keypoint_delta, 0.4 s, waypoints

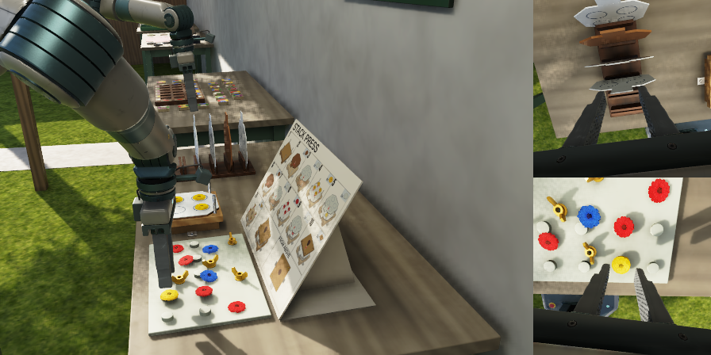R -204 529 827, 0 100 0, 8 0 -100, 40. L -236 368 1526, 8 100 2, 21 0 -98, 52. Base. Camera 596, -1 37 93, 100 2 0

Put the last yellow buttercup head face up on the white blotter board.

R499538501 L500500500499500504501500496 B500500500
